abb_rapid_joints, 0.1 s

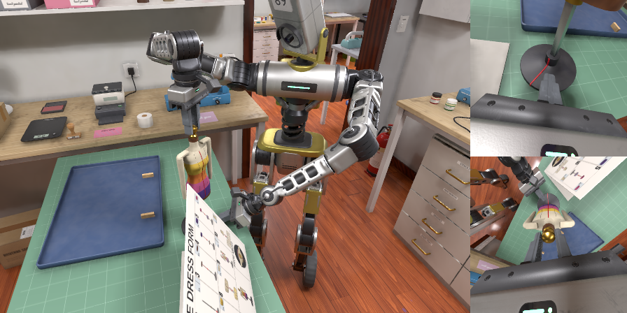R joints 128 47 -106 88 -65 103 -38, 450 -257 375, 0 0 -100, 98 -21 0, 25. L joints 81 -5 -127 70 48 4 -137, 441 -206 30, 14 -81 -56, -99 -17 0, 0. Torso joints 467. Base. Camera 1099 15 751, -81 -19 -56, -23 97 0
T_ROB_R: MoveAbsJ [128.0,46.5,-106.3,88.0,-64.8,102.6,-37.6], vmax, fine, tool0;
T_ROB_R: g_MoveTo 24.9;
T_ROB_L: MoveAbsJ [80.7,-4.7,-127.3,69.9,48.2,4.2,-136.7], vmax, fine, tool0;
T_ROB_L: g_MoveTo 0.0;
Set_torso [467.1];
Set_base [0.0,0.0,0.0];

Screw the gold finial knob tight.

T_ROB_R: MoveAbsJ [130.3,45.8,-109.9,87.6,-63.0,101.3,-12.0], vmax, fine, tool0;
T_ROB_R: g_MoveTo 18.0;
T_ROB_L: MoveAbsJ [80.8,-5.2,-127.9,69.6,48.4,4.1,-136.4], vmax, fine, tool0;
Set_torso [466.1];
